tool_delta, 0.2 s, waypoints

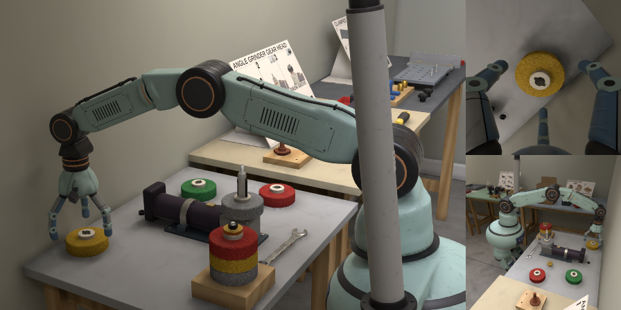R -366 687 1325, -1 100 0, -92 0 39, 122, tips 0 -70 147, 60 34 147, -60 34 147. Base. Camera 747, -1 36 93, 100 2 0

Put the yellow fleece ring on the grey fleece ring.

R500500500500500500498t500503500i498499500m501499500 B500500500
